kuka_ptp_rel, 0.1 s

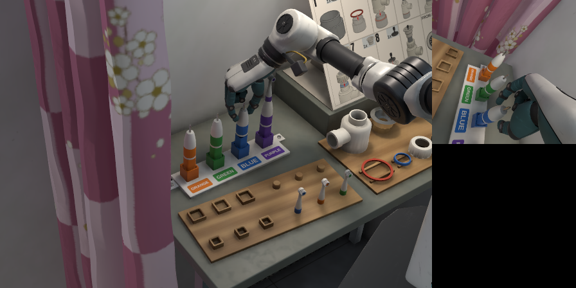R joints 45 33 31 -120 73 99, 578 -382 931, 0 1 -100, 70 71 1, 12, tips 5 27 124, 25 63 126, 7 45 69, -10 42 62, -21 40 55. Torso joints 444. Base. Camera -25 711 1930, 39 -64 -66, -84 -55 4

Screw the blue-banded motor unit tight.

GRIP(0.2)
SET_thumb({thumb_x 2.8, thumb_y 2.3, thumb_z -0.8})
SET_index({index_x -1.9, index_y -2.6, index_z -0.9})
